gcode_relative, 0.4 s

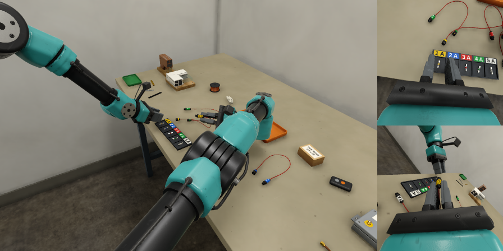R 794 -35 105, -23 97 0, 69 17 71, 9. L 779 176 54, 74 -34 -58, -44 -90 -4, 25. Camera 165 -393 600, 67 45 -59, 54 -84 -4

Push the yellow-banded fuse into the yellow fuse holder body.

T1 G91 G1 X0.0 Y0.0 Z0.0 A0.0 B0.0 C0.0 S0.0
T2 G91 G1 X3.1 Y-1.9 Z-5.0 A0.0 B0.0 C0.0 S10.2
